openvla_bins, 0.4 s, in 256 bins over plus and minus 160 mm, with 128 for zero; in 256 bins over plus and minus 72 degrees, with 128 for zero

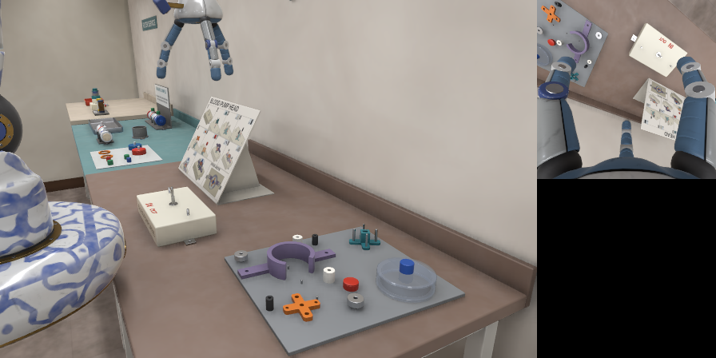R -130 -211 789, 2 95 31, -44 -27 86, 142, tips 0 -82 147, 71 41 147, -71 41 147. Base. Camera 411, -2 -95 -31

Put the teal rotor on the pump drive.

128 128 128 128 128 128 255 128 128 128 128 128 128 128 128 128 155 146 130
